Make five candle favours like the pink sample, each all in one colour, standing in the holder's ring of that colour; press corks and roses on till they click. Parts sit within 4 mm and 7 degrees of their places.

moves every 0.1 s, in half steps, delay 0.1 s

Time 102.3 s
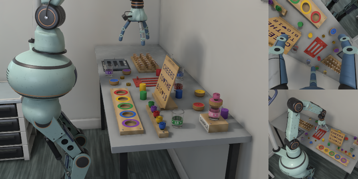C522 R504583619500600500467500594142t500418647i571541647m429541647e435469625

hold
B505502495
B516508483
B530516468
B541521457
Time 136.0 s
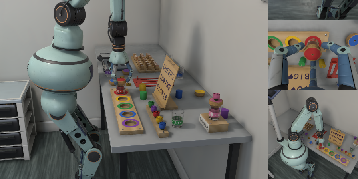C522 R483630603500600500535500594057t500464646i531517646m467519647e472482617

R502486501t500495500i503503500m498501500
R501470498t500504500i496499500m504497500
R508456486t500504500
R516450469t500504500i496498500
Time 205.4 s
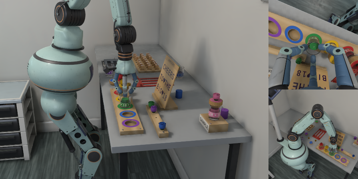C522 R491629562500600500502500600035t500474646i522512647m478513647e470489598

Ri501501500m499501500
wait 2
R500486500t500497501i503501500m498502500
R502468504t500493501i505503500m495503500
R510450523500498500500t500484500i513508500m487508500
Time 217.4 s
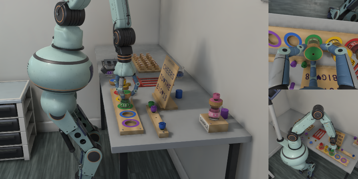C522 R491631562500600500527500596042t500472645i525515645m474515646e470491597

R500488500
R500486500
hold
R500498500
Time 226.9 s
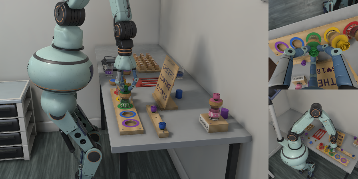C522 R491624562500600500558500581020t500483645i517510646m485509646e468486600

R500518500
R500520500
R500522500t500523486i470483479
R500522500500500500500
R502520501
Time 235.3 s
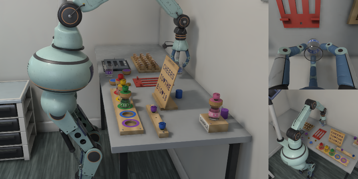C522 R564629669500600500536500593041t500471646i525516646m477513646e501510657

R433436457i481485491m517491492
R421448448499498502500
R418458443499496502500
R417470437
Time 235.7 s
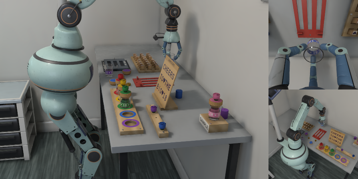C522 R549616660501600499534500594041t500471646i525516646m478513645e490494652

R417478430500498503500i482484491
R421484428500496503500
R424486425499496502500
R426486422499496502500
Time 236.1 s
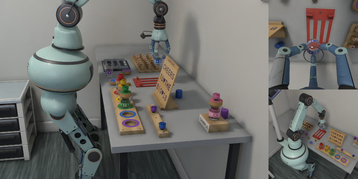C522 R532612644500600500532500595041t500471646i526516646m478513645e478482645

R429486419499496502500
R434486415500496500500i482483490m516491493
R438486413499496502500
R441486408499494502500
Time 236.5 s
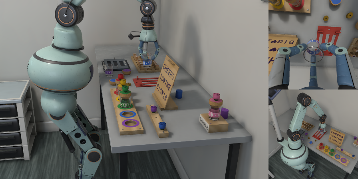C522 R516609626501600500529499596040t500471646i526515646m479513645e468475638

R447488407499494502500
R452486404499496502500m514492494
R458486400499496502500
R462486398497494500500
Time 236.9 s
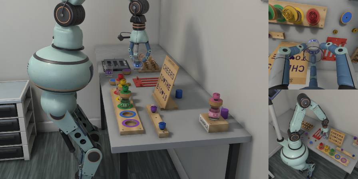C522 R505606606500600501526499597041t500471646i527515646m479513645e461472631

R467486397
R471486396499496502500
R475486394499496502500
R479490392499496502500i482483490m513491494
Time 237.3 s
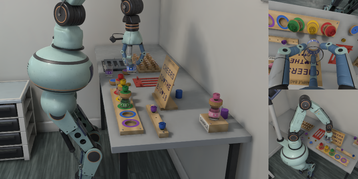C522 R498603584500600501522499598041t500471646i527515646m479513645e458472623

R484494392
R489504392497496500500
R492514391
R496530396499498502500
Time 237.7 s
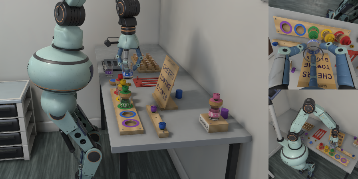C522 R495603561500600500519500598041t500470646i527514646m479512645e459476611

R500548404
R502570431t501517493m512492495
R503584462498498499500
R502582484
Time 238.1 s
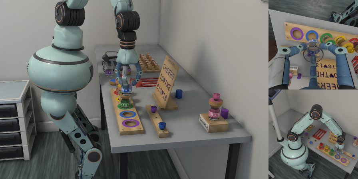C522 R494615543500600501519499598041t500470646i527514646m479512645e464487596

R502568497
R502546501t501517493m511492495
R500524503
R499510502
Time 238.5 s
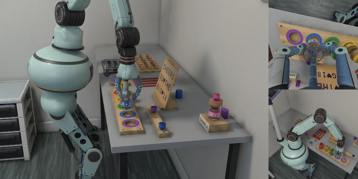C522 R495627542500600500518500598041t500470646i527514646m479512646e468495588

hold
Rt501518493i481483489m510492495
hold
hold
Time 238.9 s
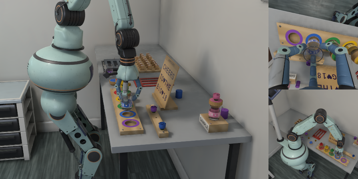C522 R495628542500600500518500598041t500470646i527514646m479512646e469496588

R503508502
R506520505t501518493i482483490m509493496
R506528505
R503530502
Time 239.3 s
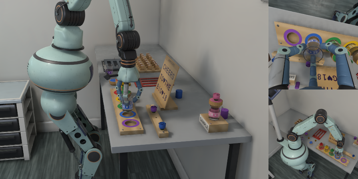C522 R495631543500600500518500598041t500470646i527514646m479512646e470497587

R502530501
R502528501
R500520500
R500512500t501514495i486488493m506495497
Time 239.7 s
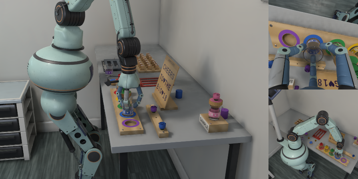C522 R496638543500600500518500598041t500470646i527514646m478512646e472502585

R500504500t500505498i495495498m502498499
R500502500t500499500i501500500m499500500
Rt500497500i503501500m498501500
Rt500495500i504502500m496502500
hold
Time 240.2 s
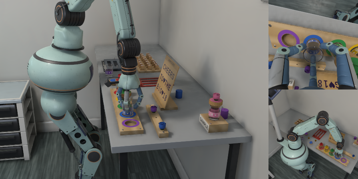C522 R496638543500600500518500598045t500468646i528515646m477513646e472502585

Rt500498500i501501500m494503500
R500498500t500496500i504503500m492505500
R500486500
R500468500m495504500
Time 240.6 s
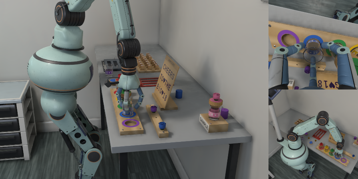C522 R496638543500600500518500598056t500463646i532518646m470517646e472502585

R502442501500502500500
R505422506500504500500t500504500i496498500m503498500
R518412519497512500500i496498500
R533414533496522502500t500504500
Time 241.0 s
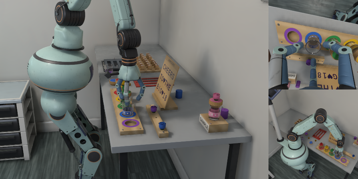C522 R497624544501600499521500598059t500463646i533518646m468519646e468492593

R539426537496528502500i497499500m502499500
R541442536496532502500t500507498i491495497m508495498
R536456532497534500500t500502500i497499500m503499500
R534462531496534499500t500507499i492496498m508496498
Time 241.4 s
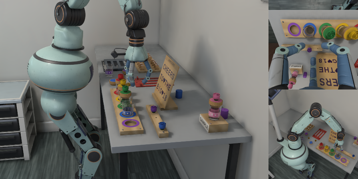C522 R504610551499600496538504592050t500467646i529516646m472516646e468486602

R533468530494534501500t500497502i504502502m496502502
R533472530496534502500t500497501
R531474529497534500500
R530478527497534500500t500498500
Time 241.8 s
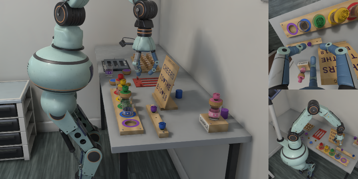C522 R511603557497600493560508579047t500468647i527515646m473515646e468482609

R528480526497534500500i501501500m499501500
R529482524497534500500
R528484523496534502500
R526486525494536501500
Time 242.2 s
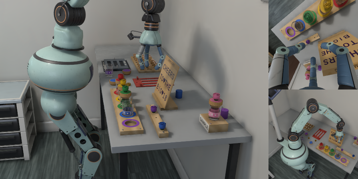C522 R517598563494599491579510561052t500466647i529517647m471517647e469481613

R526486525496536499500
R526486525497534500500
R528488523497534500500
R528488523497534500500
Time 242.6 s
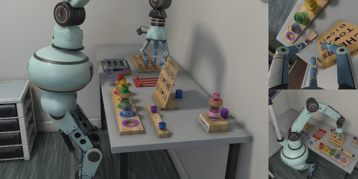C522 R523595568491599489592512538052t500466647i529517647m470517647e471482616

R528488523498534499500
R525488524498536499500
R526488525497536500500
R528488523497534500500
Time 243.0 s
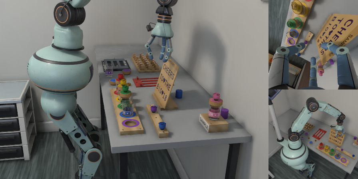C522 R529592573489599490598513512052t500466647i529517647m470517647e474483618

R528488523497534500500
R526490525498534499500
R526492525498534499500
R526492525497534500500
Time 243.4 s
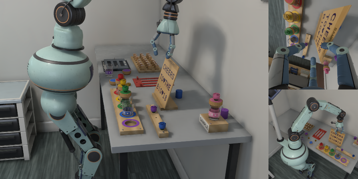C522 R535590579486599491598513486052t500466647i529517647m470517647e477484620

R529492524497534500500
R531494526498534499500
R530496527498534499500
R531498529497534498500
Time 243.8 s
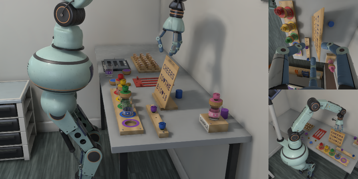C522 R541588584484598493591512461052t500466647i529517647m470517647e480487621

R531502529497534498500
R534506531498532499500
R537510533498532499500
R539520535498532496500
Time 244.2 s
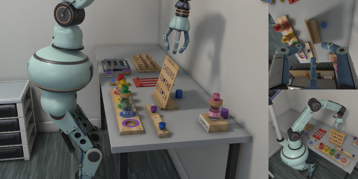C522 R548588591483598495578510439052t500466647i529517647m470517647e484490623

R538544536498530496500
R533568530500522497500
R521592518501512498500
R506604505500504500500
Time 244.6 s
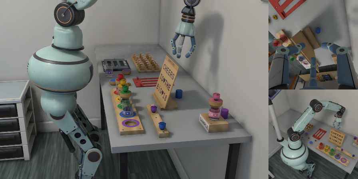C522 R556598598484599497564508423052t500466647i529517647m470517647e491497624

R500610500
R500606500
R500590500
R500572500
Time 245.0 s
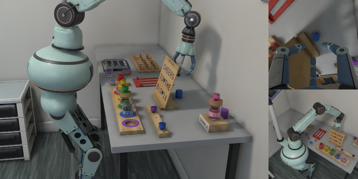C522 R556620599483599497562508422052t500466647i529517647m470517647e499509622

R500548500
R501524498
R498508499
R498502499
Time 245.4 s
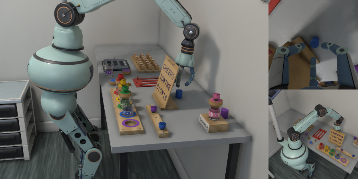C522 R557632599484599497562508422052t500466647i529517647m470517647e502515621

hold
hold
hold
R500508503
R500516503
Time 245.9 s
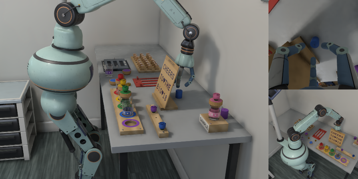C522 R556632599484599497562508422052t500466647i529517647m470517647e502515621

R500526503
R499534502
R499534502
R500528500t500505500i496498500m505497500
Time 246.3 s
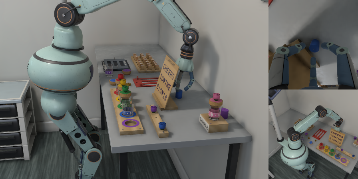C522 R556638599484599497562508422052t500466647i529517647m470517647e504518621

R500518500
R500510500t500505500i496498500
Rt500505500i496497500m505497500
Rt500505500i496497500m505497500
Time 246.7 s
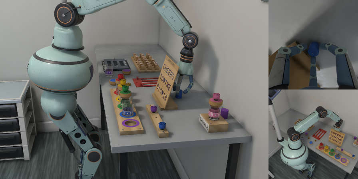C522 R556642599484599497562508422041t500472647i525515647m476514647e505521620

Rt500505500i496497500m505497500
Rt500505500i495498500m505497500
Rt500505500i495498500m505497500
Rt500502500i498499500m501500500
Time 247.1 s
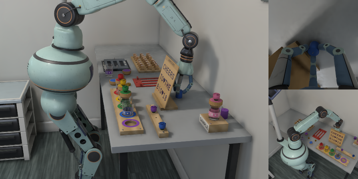C522 R556642599484599497562508422031t500477647i521512647m480511647e505521620

Rt500504498i495497497m506497497
Rt500508496i490494495m511494494
Rt500511495i486492493m515491492
R500486500
R500468500
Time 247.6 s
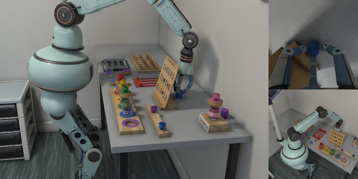C522 R556641599484599497562508422028t500479646i520511646m482511646e505520621

R500442500
R500418500
R498398499
R497390500
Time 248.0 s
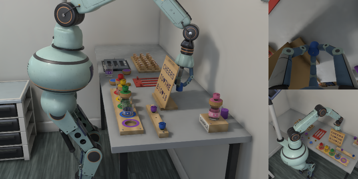C522 R556630599484599497563508422028t500479646i520511646m482511646e501513622

R499388502
R500388500
R497390498
R489394492500498500500
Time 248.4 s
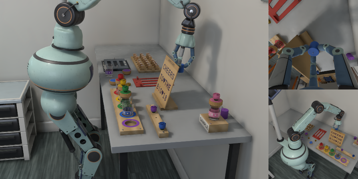C522 R556603599485599497563508422028t500479646i520511646m482511646e492498624

R466410472500490500500
R445430451500482500500
R431456435499476502500
R423480429500470503500
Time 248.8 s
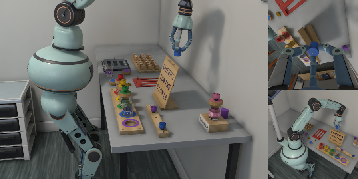C522 R549586593486599496568507427028t500479646i520511646m482511646e484489624

R423500429500464503500
R425510433500462500500
R430518437500462500500
R431522438499464502500
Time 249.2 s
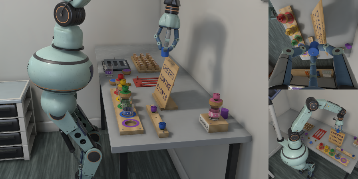C522 R531585577487599493586507450028t500479646i520511646m482511646e472481619

R433526439499464502500
R431528438497462500500
R430534437497462500500
R428542436500464500500
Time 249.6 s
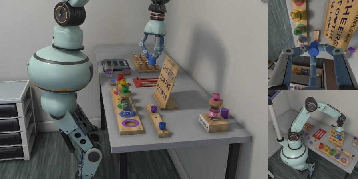C522 R518590565489599489596507472028t500479646i520511646m482511646e468479616

R431552435500468500500
R431562438499470502500
R439572444499476502500
R448578453499482502500
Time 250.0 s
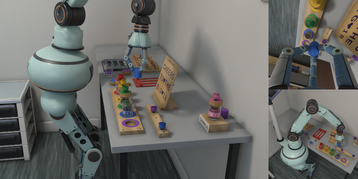C522 R503601551492599487600507497028t500479646i520511646m482511646e465481608

R463574467498488499500
R478564479498494499500
R490544490
R497526498m513492494
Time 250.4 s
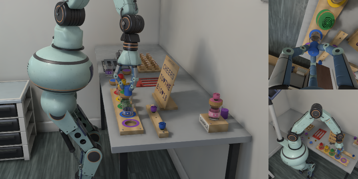C522 R495617543494599486600507506028t500479646i520511646m482511646e467488598

R500510500
hold
R500500500
hold
hold
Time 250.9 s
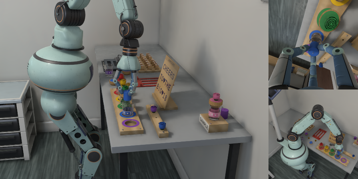C522 R494620542494599486600507506028t500479646i520511646m482511646e469490596

R502510501
R503522502
R504530501
R503530500
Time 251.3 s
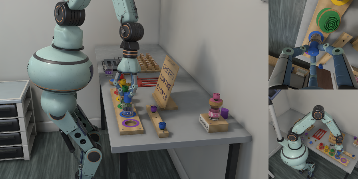C522 R495624543494599486600507506028t500479646i520511646m482511646e470491595

R500522500
R500512500t500507497i490495496m510494496
Rt500502499i496498499m503498499
Rt500499500i501500500m499500500
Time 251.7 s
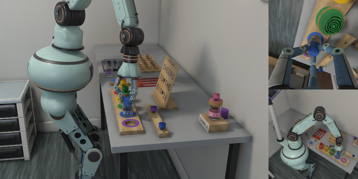C522 R495628543494599486600507506028t500479646i520511646m481511646e472494593

R500500500t500497500i503501500m497502500
Rt500496500i503502500m497502500
hold
Ri501501500m498501500
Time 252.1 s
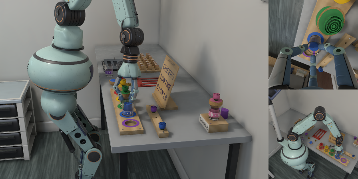C522 R495628543494599486600507506035t500475646i523513647m478512647e472494593

Rt500499500
Rt500499500m499501500
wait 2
R498488499510500497500t500497500i502502500m497502500
R498478499519498492500
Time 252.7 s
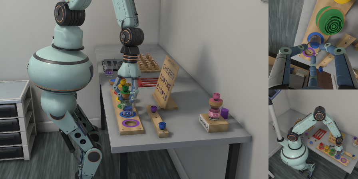C522 R495628543494599487600507506038t500473646i523513647m477514647e472494593

R500476497520498490500m498501500
R500482497516500492500
R501490498508500496500i501500500
hold
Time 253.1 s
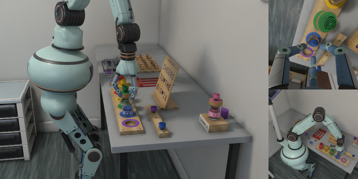C522 R495623543500600499600500507043t500470646i525515647m474515647e468493591

hold
hold
B500499500
B500495500
B500491500
